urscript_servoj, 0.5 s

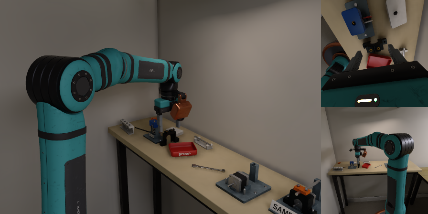R joints 20 1 102 0 77 120, 627 -203 74, 0 0 -100, 65 -76 0, 76. Camera -504 -324 526, 94 13 -31, 13 -99 -1
servoj([0.3442, 0.0145, 1.7738, 0.0002, 1.3500, 2.0864])
rq_move(79)

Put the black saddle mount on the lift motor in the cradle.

servoj([0.3451, 0.0230, 1.8205, 0.0002, 1.2948, 2.0854])
